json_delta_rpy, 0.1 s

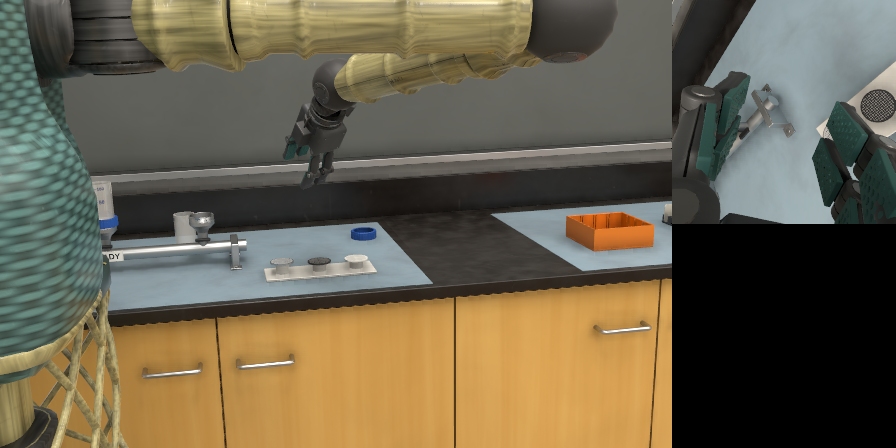R 572 -439 1126, 68 26 -68, -55 -43 -71, 60. Base. Camera -891 -430 1357, 97 -4 -23, -5 -100 -4

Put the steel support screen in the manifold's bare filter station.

{"arm": {"position": {"x": 1.5, "y": 4.8, "z": -7.8}, "rotation": {"roll": -1.5, "pitch": 3.3, "yaw": 0.9}}}
